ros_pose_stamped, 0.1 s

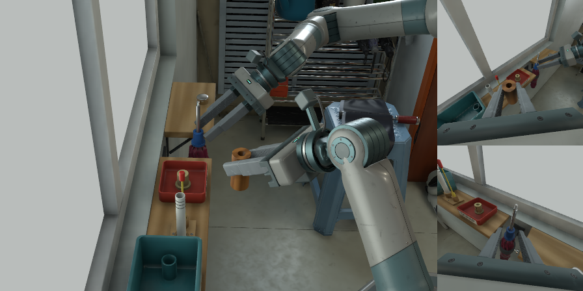R 707 -43 42, 72 40 -57, 49 -87 0, 46. L 616 256 188, 68 -47 -57, -57 -82 0, 32. Camera 598 1040 831, 6 -79 -61, -100 -8 2
right_pose: {position: {x: 0.7073, y: -0.0430, z: 0.0416}, orientation: {x: -0.857, y: -0.224, z: -0.450, w: 0.115}}
right_gripper: {position: 0.0461}
left_pose: {position: {x: 0.6163, y: 0.2559, z: 0.1884}, orientation: {x: 0.846, y: -0.264, z: 0.443, w: 0.137}}
left_gripper: {position: 0.0324}

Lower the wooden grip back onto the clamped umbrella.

right_pose: {position: {x: 0.6792, y: -0.0819, z: 0.0770}, orientation: {x: -0.857, y: -0.225, z: -0.448, w: 0.116}}
left_pose: {position: {x: 0.6388, y: 0.1957, z: 0.1886}, orientation: {x: 0.846, y: -0.264, z: 0.443, w: 0.136}}
left_gripper: {position: 0.0225}
